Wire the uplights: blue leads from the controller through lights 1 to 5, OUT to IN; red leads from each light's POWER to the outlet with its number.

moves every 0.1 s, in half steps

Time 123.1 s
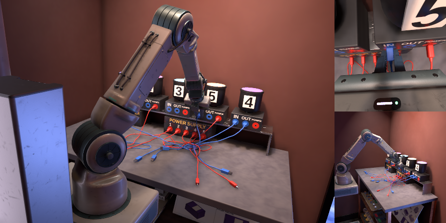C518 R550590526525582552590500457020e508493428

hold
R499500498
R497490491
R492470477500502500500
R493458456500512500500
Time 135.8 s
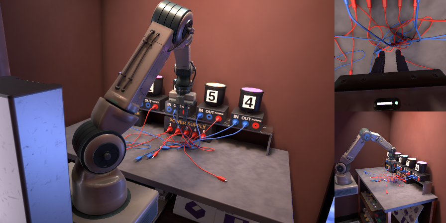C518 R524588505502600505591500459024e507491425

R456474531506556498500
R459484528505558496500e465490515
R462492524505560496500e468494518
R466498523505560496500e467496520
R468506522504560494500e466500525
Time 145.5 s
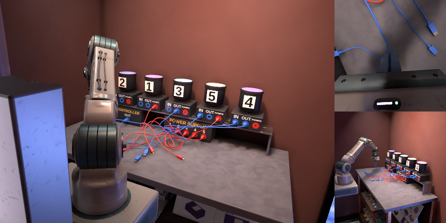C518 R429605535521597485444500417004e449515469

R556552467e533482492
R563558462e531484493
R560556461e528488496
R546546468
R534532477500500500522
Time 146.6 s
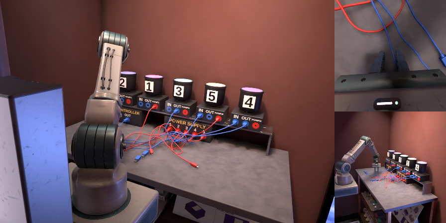C518 R446621524521597485444500417026e458511467

R504446499
R514422497503494501500
R530412494503488503500
R558420485502482506500
R587440477503478508500e561448444
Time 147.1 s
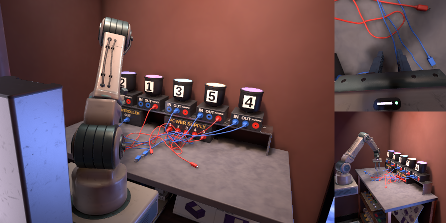C518 R453602522520597489451500413031e463500457

R603466473503476509500
R611482471504472511500
R610490469504470511500
R610492469502470512500
R610492469502470512500
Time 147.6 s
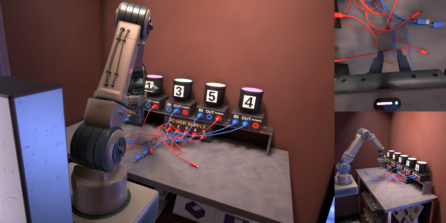C518 R483596514512599497475500403031e480490442

R611492470502472512500
R612494470502472510500
R613500472502474510500e564504472
R607510478499480509500e567514484
R600518487498484507500
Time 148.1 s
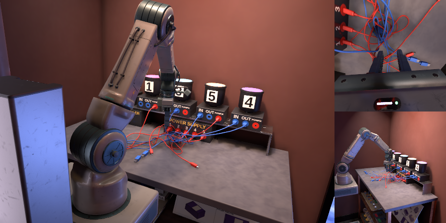C518 R513596506502600500499500400031e496490434

R580522497499490503500
R558522502500496500500
R529514502500498500500
R509506501
hold
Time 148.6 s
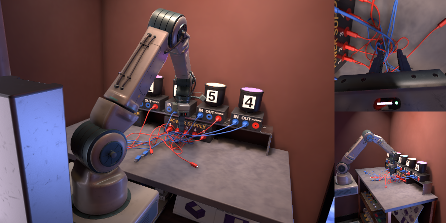C518 R526600506500600500504500400031e504494435

hold
hold
hold
R480496499501496485485
R461494497502494470500
R445496496504492458500
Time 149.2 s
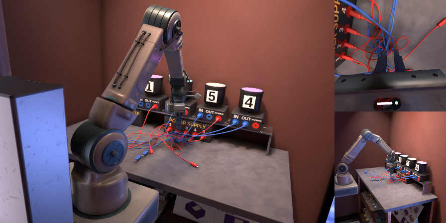C518 R522600505511599500506500400016e497491436

R447502496506490451500
R450508497506490457500
R453510500504492471500
R474508499503496484500
hold
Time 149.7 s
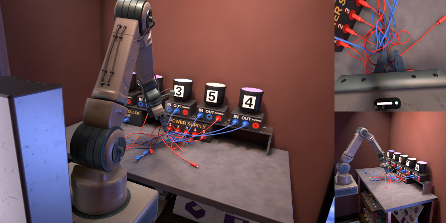C518 R510602505542591506514501401016e478488439

hold
R500500500
hold
hold
R502510510497502514497
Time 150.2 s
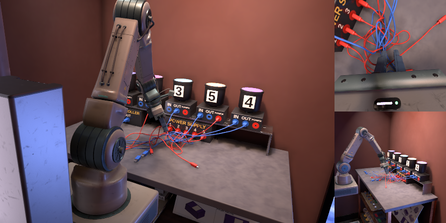C518 R510602505542590506514501401016e478488439

R500520519495502527500e553520513
R502534523496500531500e561526516
R500540517497500527500
R498540511497500516500
R498534507
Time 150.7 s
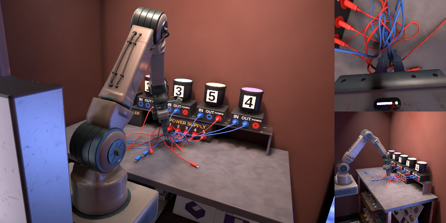C518 R510610510521598502513500401013e491494444

R501520502
R498506501
hold
R501498497500500500497
hold
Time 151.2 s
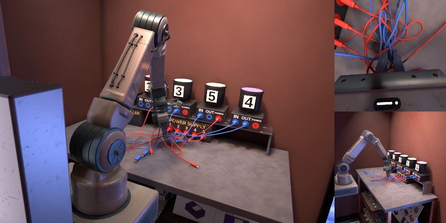C518 R510613510521598502513500401009e491495445

R500500500500500500497
hold
R500500500500500500497
hold
hold
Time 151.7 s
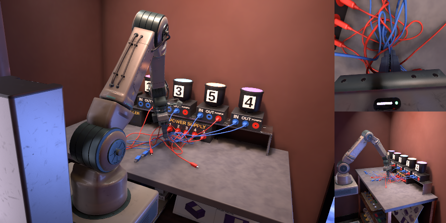C518 R510613510521598503513500401002e491495445

hold
R502494499498500507500
R506486500497500516507
R510482498497500527500
R510478498495500534507
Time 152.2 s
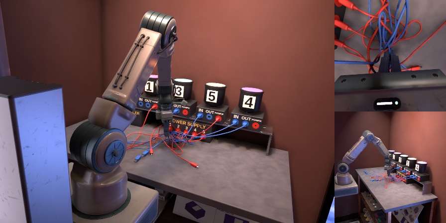C518 R511610509506600500513500401003e497496442

R510476498496500536500
R510474498496500536500
R508470499496500529500
R506468500497500520500
R504466501500500511500
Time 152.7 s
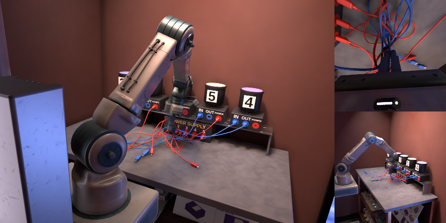C518 R513602509480598497513500401003e510499438

R503462501
R503460501
R500460500
R500460500
R500460500
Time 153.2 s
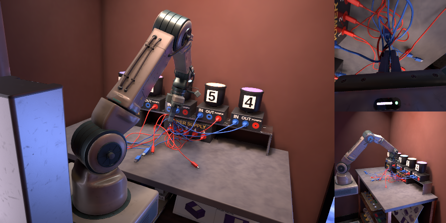C518 R513591509480598498513500401003e508496434

R500468500
R500474500
R501484502e504500494
Re506502498
hold
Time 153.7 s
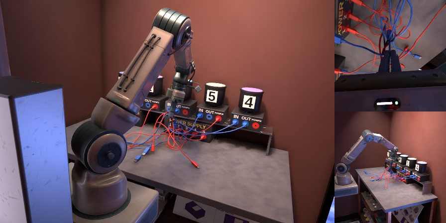C518 R514587509480598498513500401003e507495432

hold
hold
hold
R502498499501500485500
R504494499504500469500
